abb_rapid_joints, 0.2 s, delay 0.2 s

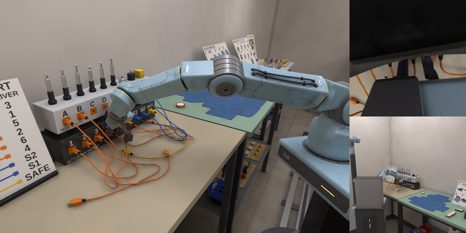R joints 5 73 -33 46 9 45 13, 805 -268 913, 36 -37 -85, -72 -69 -1, 24. Torso joints 567. Base. Camera 733 525 1325, -20 -89 -41, -98 22 1
MoveAbsJ [5.3,72.9,-33.1,45.7,9.4,45.1,12.6], vmax, fine, tool0;
g_MoveTo 23.8;
Set_torso [567.0];
Set_base [0.0,0.0,0.0];

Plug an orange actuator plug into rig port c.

MoveAbsJ [3.5,70.5,-33.8,49.3,9.2,44.3,13.4], vmax, fine, tool0;
